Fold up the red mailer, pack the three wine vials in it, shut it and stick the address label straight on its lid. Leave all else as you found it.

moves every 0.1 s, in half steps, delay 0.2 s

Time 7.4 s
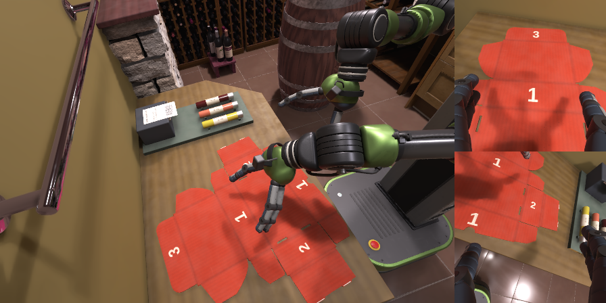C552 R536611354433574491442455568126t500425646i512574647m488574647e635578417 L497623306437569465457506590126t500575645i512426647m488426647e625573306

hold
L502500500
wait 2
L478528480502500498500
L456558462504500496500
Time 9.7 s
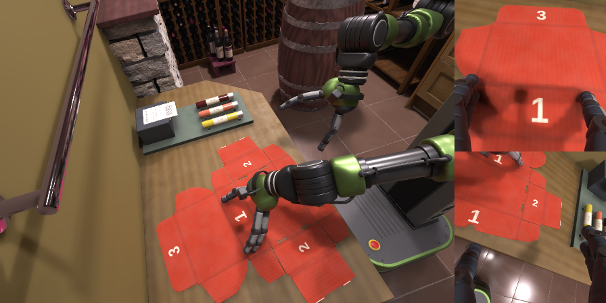C552 R538614354433574491442455568126t500425646i512574647m488574647e636580417 L489640301442575469458505591126t500575645i512426647m488425646e610569304

R543554512 L539514530521510448500t500499501
R541556510 L539514528521510448500
R535560511 L539514528521510448500t500498501m500502501
R525564508 L539514530521510448500
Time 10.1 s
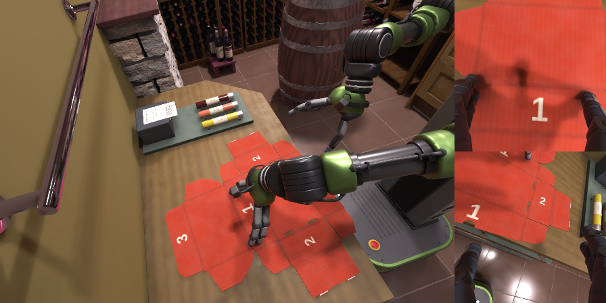C552 R545622356433574491442455568126t500425646i512574647m488574647e642579422 L493640306461590481464504593126t500576645i512426647m488425647e604565303

R517564504 L537514528519510450500t500497501
R508548501 L530514523514508462500m500503501
Lm500504501
hold
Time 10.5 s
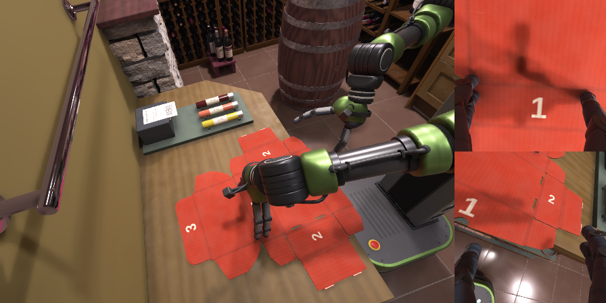C552 R549632358433574492442455568126t500425646i512574647m488574647e646578425 L498641310485599494470502595126t500576645i512426647m488424646e593556301

hold
Lm500505502
Lm500506502
hold
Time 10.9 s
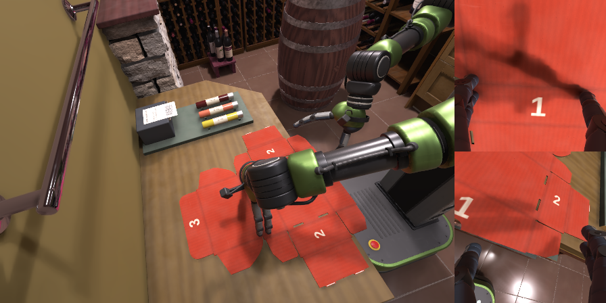C552 R550636358433574491442455568126t500425646i512574647m488574647e646578425 L500641312494600498472500596126t500575645i512426646m488424646e588551301

R498502500 L512512501
R490510501500498500500 Lm500506503
R482522502 Lm500507503
R476530504500496500500
R474532505500494500500 Lt500497501
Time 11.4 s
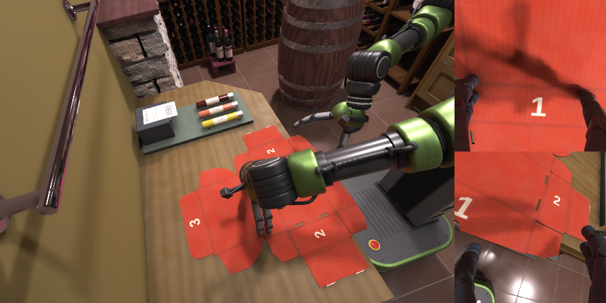C552 R549636358433574491441455568126t500425646i512574647m488574647e645578425 L500641312494600498472500596126t500576645i512426647m488425646e588551301

R476516502 Lm500507503
R482494498
R485460495 Lm500508503
R485428495498502500500
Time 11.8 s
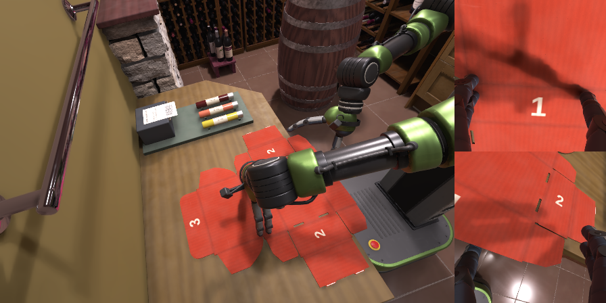C552 R545640358434574490440455566126t500425646i512574647m488574647e644579422 L500641312494600498472501596126t500576645i512426647m488425646e588551301

R484404498494508499500
R478394498488514499500
R470392499480524498500 Lm500508503
R462396498474530497500t500502501 Lt500496501m500509503
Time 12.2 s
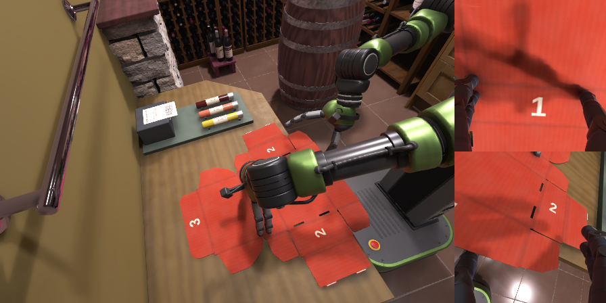C552 R543632358434574489440456567126t500424645i512574647m488574647e643579421 L500641312494600497472501596126t500576645i512426647m488425646e588551301

R451404495469536495500t500503501
R441410492467538495500 Lt500496502
R437422488467540495500t500504502
R432430487467540495500
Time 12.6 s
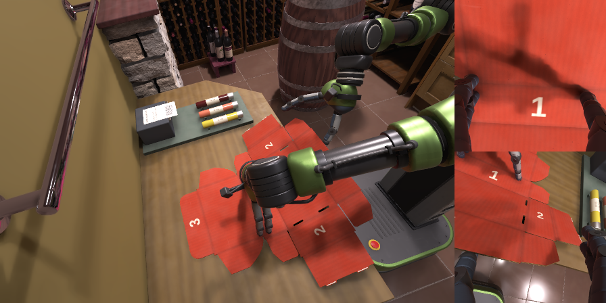C552 R538616358434574488448466578126t500423645i512574647m488574647e641580419 L500641312494600497472501596126t500576645i512426647m488425646e587551301

R430442483470538497500 Lm500509503
R430450481472534497500
R436462480480526498500t500503501 Lt500495502
R444470482486516497500 Lm500510504
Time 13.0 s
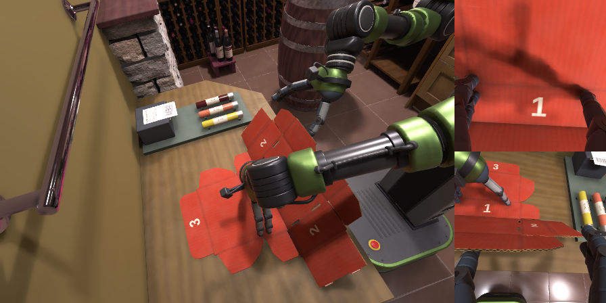C552 R528605356434574489465482592126t500424645i512574647m488574647e634581415 L500641312494600497471501596126t500576645i512426647m488425646e587551301

R450476485t500503501
R461482488496504500500
R490494497
R525508508500500502500t500501500 Lt500495502m500511504
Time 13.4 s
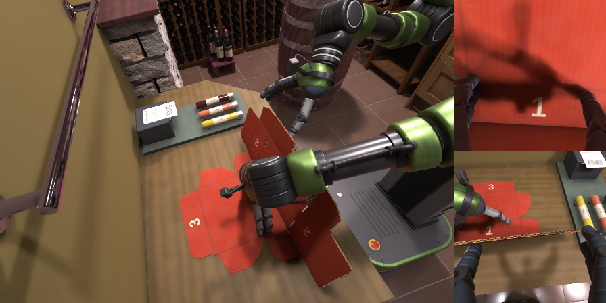C552 R519599353434574489475492596126t500426646i512574647m488574647e626581411 L500641312494600497471501596126t500576645i512426647m488425646e588551301

R556524518508492503500
R575534525517482504500t500499500
R579546524524472504500
R578556520531466505500t500499500
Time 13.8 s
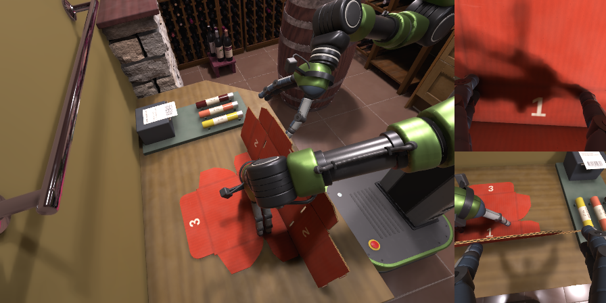C552 R520600353433574489474491596126t500427646i512574647m488574647e628581411 L500641312494600497472501596126t500575645i512426647m488425646e588551301

R572568517533462505500t500499500
R570574515535462505500 Lm500511503
R569570523533464505500
R567558529529468505500 Lm500512504
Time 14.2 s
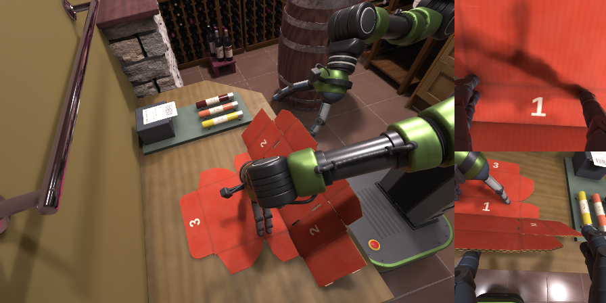C552 R532608357433574489459476588126t500426646i512574647m488574647e637580416 L500641312494600497472501596126t500575645i512426647m488425647e588551301

R551538527
R530518517510488501500 Lt500494503
hold
R504502502
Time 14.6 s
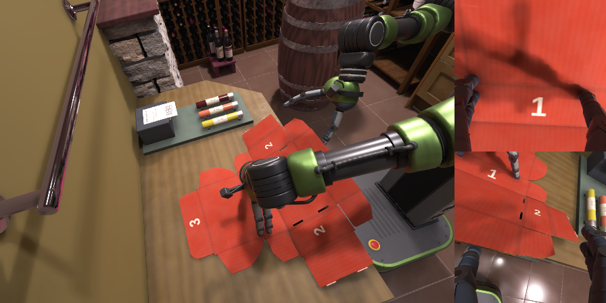C552 R542618361433574489446462575126t500425646i512574647m488574647e645579421 L500641312494600497472501596126t500575645i512426647m488425646e588551301

hold
Lt500494502m500512504
R500496502 L512508501
R491472515 L512488501
R481448530 L514468501
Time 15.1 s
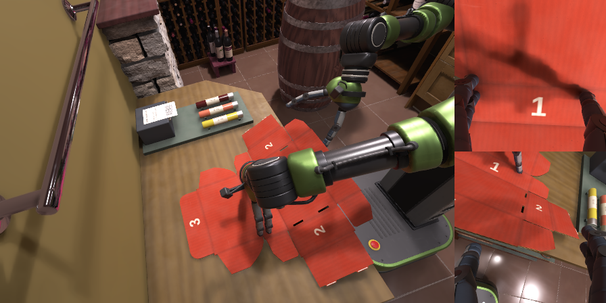C552 R543619361434574489444461573126t500425646i512574647m488574647e646578422 L500641312494600498472501596126t500575646i512426647m488426646e588551301

R473438535500502500500 L529458493497500506500
R473442533498504500500 L549456485493500515500t500500499m500501500
R473448529498506498500 L570462479490500521500t500504498m500492497
R466456524494512497500 L586462473489500527500t500505498m500490497
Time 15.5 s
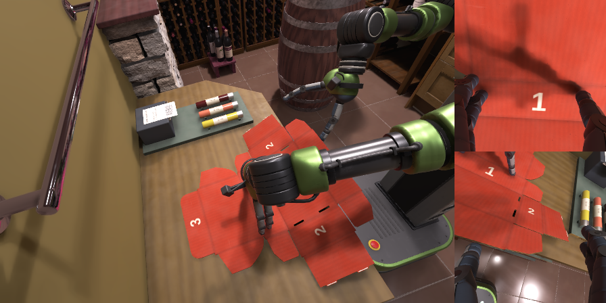C552 R541613365434574489444461573126t500425646i512574647m488574647e646579420 L501638312494600497472501596122t500570647i512426647m488436650e592556301

R445466518487524491500 L605458465486500536500
R425478510480534486500 L623454459482500542500
R412490503476542482500 L636448456481498546500
R407496499474546481500 L642446453481498548500
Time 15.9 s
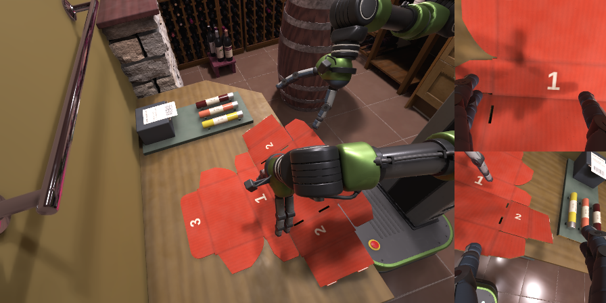C552 R535606369435575490448465578126t500425646i512574647m488574647e641580416 L513632308480598492472502596126t500575645i512426647m488428647e615571302

R407502497474548481500 L644444453479498548500
R407504495472550481500 L634456456479500550500
R407504493472550483500 L611484463479500550500
R409506491472550483500 L582514472481500548500
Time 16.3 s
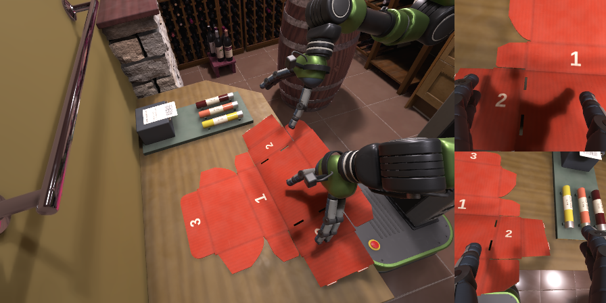C552 R521605369441580494465481592126t500425646i512574647m488574647e628581411 L533624300457588483470504595126t500575645i512426647m488427647e648581303

R408510487472548483500 L553540483484500540500
R408514481472548481500 L533554493485500532500
R409516475472548481500 L522560500489500527500
R410520469472548481500 L521562504490500525500
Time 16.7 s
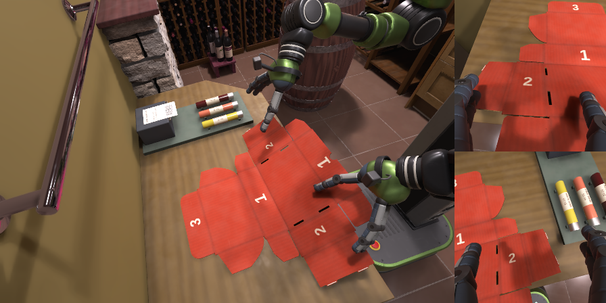C552 R506606368448585497490498600126t500425646i512574647m488574647e615581408 L547624295436572475470506595126t500575645i512426647m488427647e673580307

R414522462472548483500 L521558504490502523500
R417528456472548483500 L519554504490502521500
R419530450472548483500 L517548504492502519500
R418534446472548483500 L512542503495500515500
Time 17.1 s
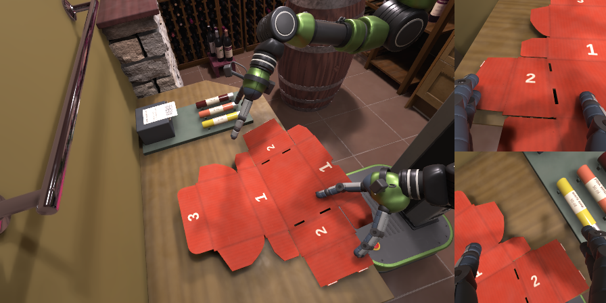C552 R492610364457590496517513598126t500425646i512574647m488574647e601578404 L549633295426561472469507595126t500575645i512426647m488427647e679578308

R418536444472548483500 L508534501497500508500
R427532449474542485500 L504526500
R452520465483530490500 L502516500
hold
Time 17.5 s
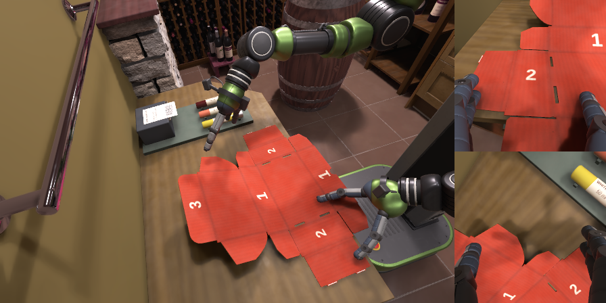C552 R479615356465593492544523587126t500425646i512574647m488574647e589573400 L551640296421554470469507595126t500575645i512426647m488427647e680578308

hold
R498500498 Lm500499499
hold
Lt500499501
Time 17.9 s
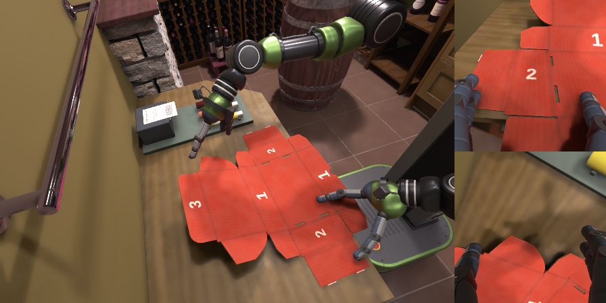C552 R473618352468594490556527579126t500425646i512574647m488574647e583570397 L551640296420552470469506595126t500576645i512426647m488426647e680578308

R498512496
R491540491
R486568483500500498500
R482588480
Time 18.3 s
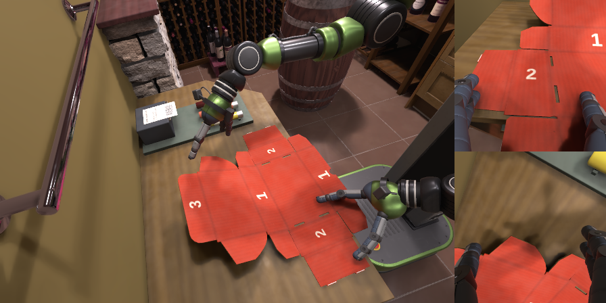C552 R472619351468594490556528578126t500425646i512574647m488574647e582570397 L551640296420552471469506595126t500575646i512426647m488426646e680578308

R488584483500498498500
R509558493
R531518507500498502500 Lt500499500
R548470517501492508500
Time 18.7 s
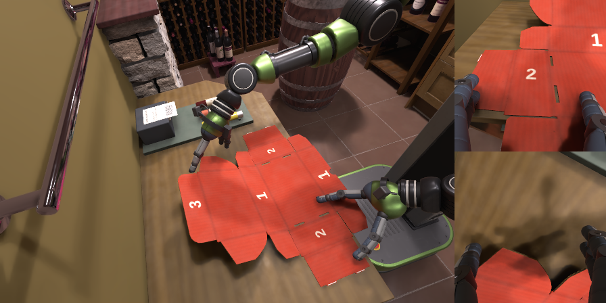C552 R470631348469595490556527579126t500425646i512574647m488574647e578567395 L551640296420552471469506595126t500575646i512426647m488426646e680578308

R557436528503482514500t500501500 Lm500500501
R564414538508464521500t500503501
R569406545515450527500
R573406551521440528500t500505502 Lm500502501
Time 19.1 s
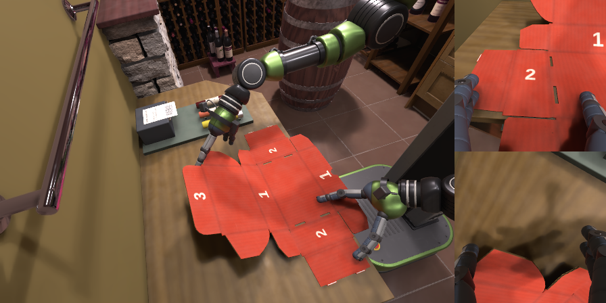C552 R475627351465593488551529581126t500422644i512574647m488574647e584571397 L551640296420552471470506595126t500575645i512426647m488424646e680578309

R580414552525436526500
R588424553530432519500t500506502 Lm500502501
R594436553533432509500 Lm500503501
R598450552536432500500 Lt500498501m500503500
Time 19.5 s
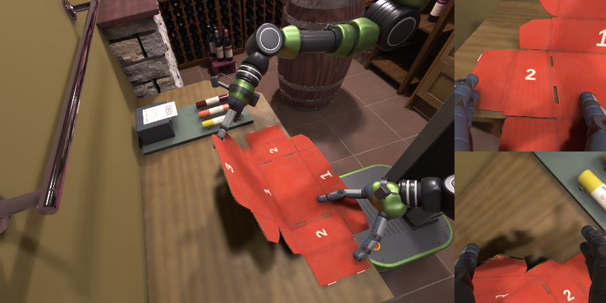C552 R486612358456588485521526594126t500423645i512574647m488574647e596576403 L551640296420552471470506595126t500576645i512426647m488425647e680578309

R599472548535438492500
R599504544529452487500
R596538533521468486500
R586570515511482487500t500501501 Lt500497501
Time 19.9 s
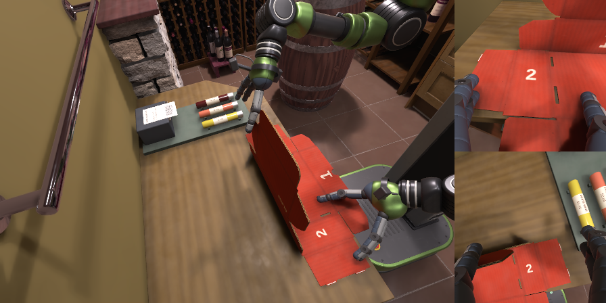C552 R501605366460591487487509599126t500427646i512574647m488574647e602578406 L551640296420552471470506595126t500576645i512426647m488425646e680578309

R570588499
R553594485t500499500 Lt500497502m500503502
R536588478502500498500 L502512500m500504502
R522574478 Lt500497502
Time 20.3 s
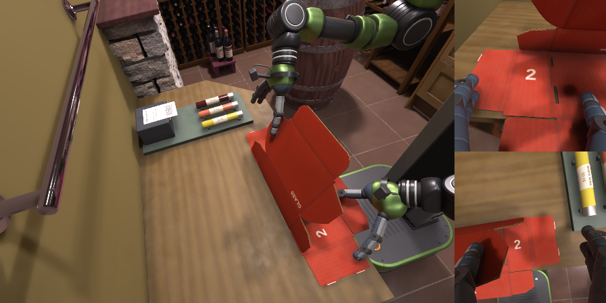C552 R514615368467594488477504597126t500427647i512574647m488574647e610580408 L551640296420552471470506595126t500576645i512426647m488425646e680578309

R510556483502500500500t500499500
R503536488t500498500 Lt500496501
R499522494t500498499 Lm500504502
R500514496
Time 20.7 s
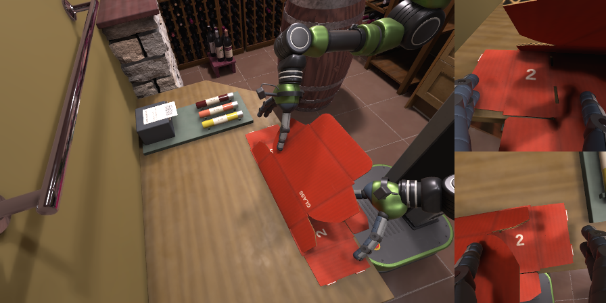C552 R518626365467594489477503597126t500426646i512574647m488574647e615581408 L551640296420552471470506595126t500576646i512426647m488425646e680578309

R498496502
R491456515 Lm500505502
R481416526
R463388530
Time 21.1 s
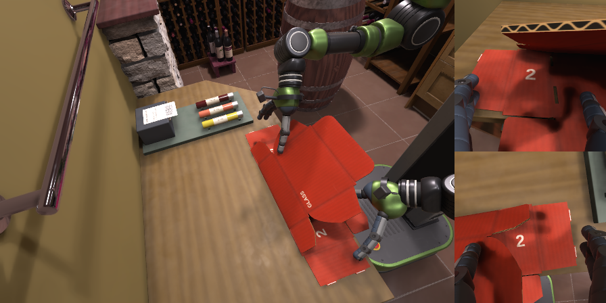C552 R517627365468594488477504597126t500424645i512574647m488574647e615581408 L551640296420552471470506595126t500576645i512426647m488425647e680578309

R446386522498502504500t500501500
R426400503495506509500 Lt500495502
R412428485489516513500 Lm500505501
R402464468479534514500
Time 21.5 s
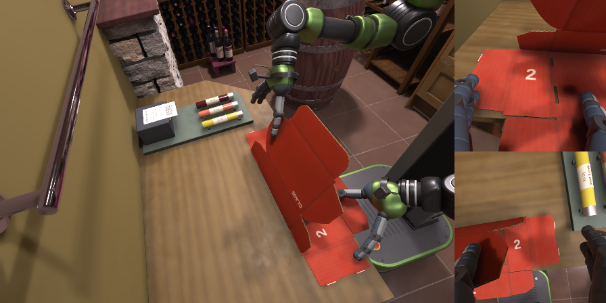C552 R512611369466593489477504597126t500425645i512574647m488574647e610580407 L551640296420552471470506595126t500576645i512426647m488425647e680578308

R401500458471550511500
R405530451467560507500 Lm500506502
R410546463472556501500
R415550493487540493500
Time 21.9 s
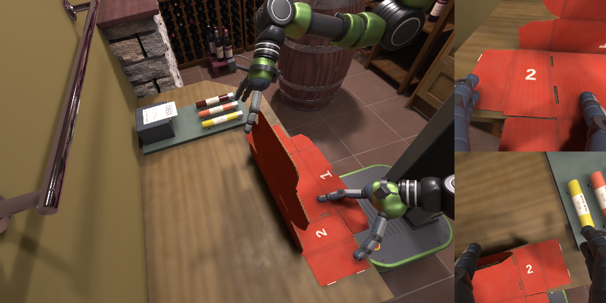C552 R496606364458590486495513599126t500425645i512574647m488574647e601578406 L551640296420552471470506595126t500576645i512426647m488425646e680578309

R426546524505514485500 Lt500494502
R446534544524488481500 Lm500506503
R465524552538466480500
R479516552546454479500 Lt500494503m500507503
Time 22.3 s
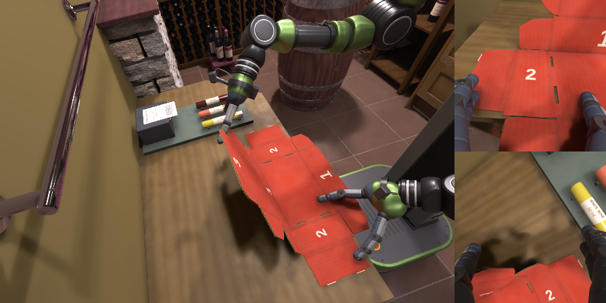C552 R483613363460591488514519597126t500425645i512574647m488574647e594576404 L551640296420552471470506595126t500576645i512426647m488425646e680578309

R487514552548448479500
R489512551550446477500
R492510545544452479500
R495506531531468485500
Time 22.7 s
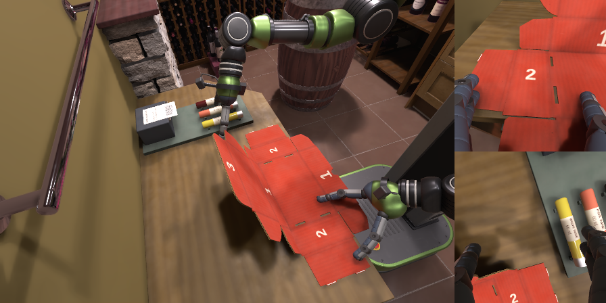C552 R480616372471596503491495599126t500425645i512574647m488574647e581569403 L551640296420552471470506595126t500576645i512426647m488425647e680578309

Lm500507502
hold
hold
R500498500 Lt500493503m500508503
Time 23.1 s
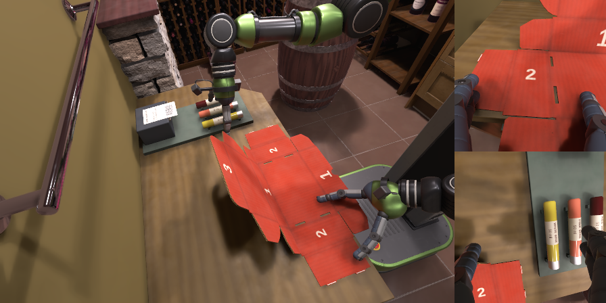C552 R479618377477596514473480594126t500425645i512574647m488574647e572564401 L551640296420552471470506595126t500576645i512426647m488426646e680578309

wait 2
R510516495
R517534490500502500500 Lt500493502
R525548485
R526554483500504500500
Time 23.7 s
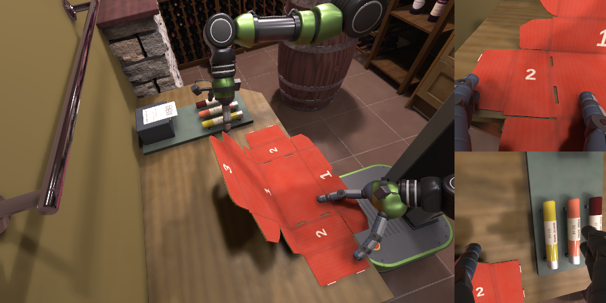C552 R479618377478596514473480594126t500425645i512574647m488574647e572564401 L551640296420552471470506595126t500576646i512426647m488426646e680578309

R530562479
R534564474500502502500
R547546485498500504500
R560522498495500509500 Lm500509503
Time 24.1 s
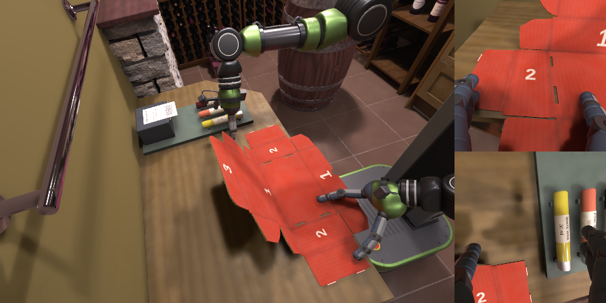C552 R483626375478596515474480595126t500425645i512574647m488574647e575566400 L551640296420552471470506595126t500575645i512426647m488425646e680578308

R571500509491498511500
R578492512487498511500 Lt500492503
R581498508487496509500t500499500
R582504500485496510500
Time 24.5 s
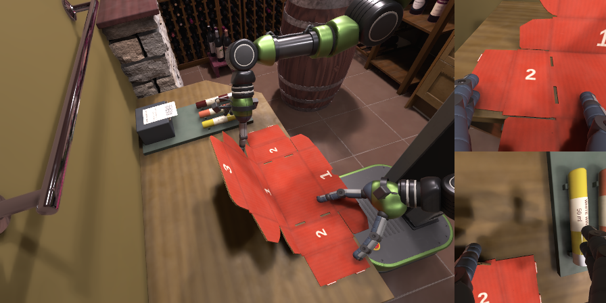C552 R490631373474596512476481595126t500426645i512574647m488574647e585571401 L551640296420552471469506595126t500576645i512426647m488426646e680578308

R573510485487496507500
R565516469489496507500 Lm500509503
R547516451t500499500 Lt500492504
R532514438
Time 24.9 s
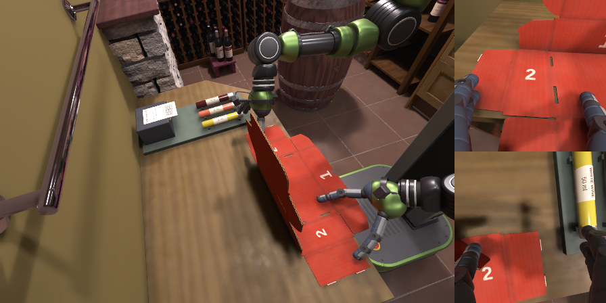C552 R503631373469595504475488596126t500425645i512574647m488574647e600578405 L551640296420552471470506595126t500575645i512426647m488426646e680578308

R513510428
R499512428
R485512435t500498499
R479514448t500498499 Lt500492503
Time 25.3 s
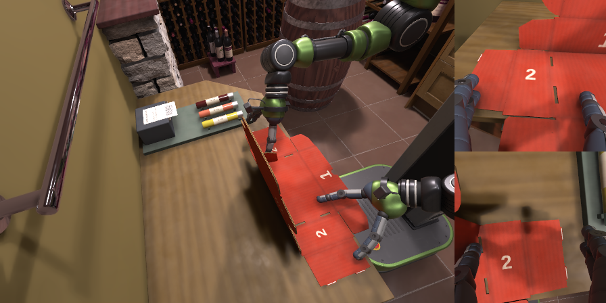C552 R509633365467594501474490596126t500426646i512574647m488574647e605579405 L551640296420552471470506595126t500575646i512426647m488426647e680578308

R480512464t500498499
hold
R500498504
R513490525 Lt500492502
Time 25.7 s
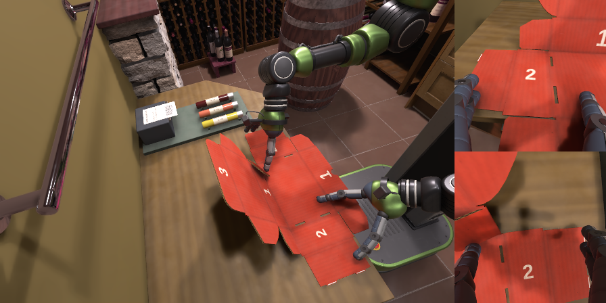C552 R506635356467595501474490596126t500424645i512574647m488574647e601577401 L551640296420552471469506595126t500575646i512426647m488426647e680578308

R520486540
R525480548502502500500
R531454553510504503500t500501500
R540432556521504508500 L502508498
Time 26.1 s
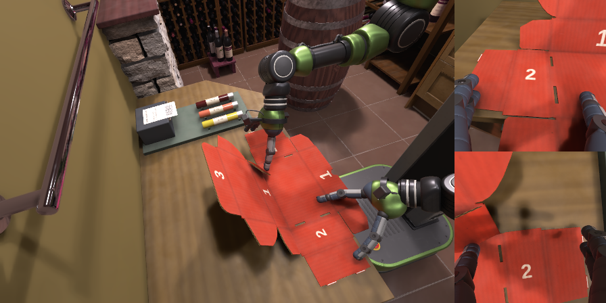C552 R507635358467595501474490596126t500423645i512574647m488574647e602578402 L551640296420552471469506595126t500575645i512426647m488426647e680578308

R548440537522492516500 L502488498
R556466516518478520500 L498468500499500494500t500492503
R560492498513466525500 L479464508508500477500m500507503
R561502492511458527500 L455468517516498456500t500502500m500499500
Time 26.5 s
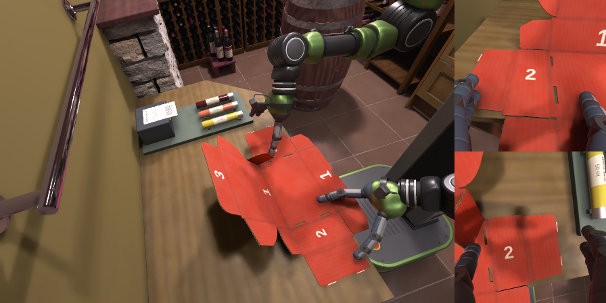C552 R512627366464593508475482595126t500425645i512574647m488574647e610580405 L551640296420553471469506595126t500573646i512426647m488428647e680578308

R561508490509456529500 L438482522522498439500t500506498m500494498
R561510488509454529500 L432492523525496429500t500507498m500493497
R563512488509454529500 L430496521527496425500
R571514485509454527500 L430498521527496425500
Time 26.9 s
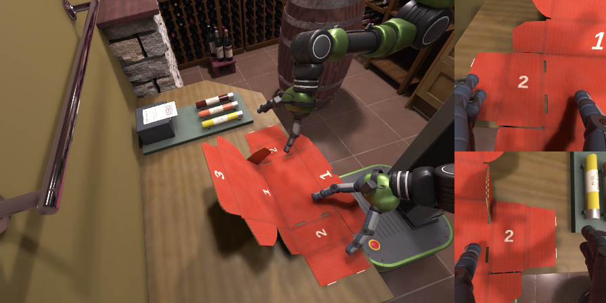C552 R521626365450586505460471587126t500425645i512574647m488574647e622581409 L546636298431567475471505595125t500571647i512426647m488432649e673580307

R581514484507460525500 L434504521525496431500
R591516485506468519500 L442512520522496439500
R597514484503478514500 L461518514516498456500
R597516486 L481520508
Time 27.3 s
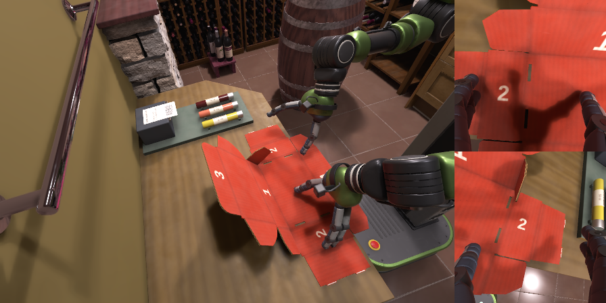C552 R531628363437578496445460573126t500425645i512574647m488574647e635581415 L535637302463592485471504596126t500575646i512426647m488427647e647581303

R590530491500494504500 L494522505
R576542498 L500520502
R552538501 L502516500
R528526501 Lt500499500
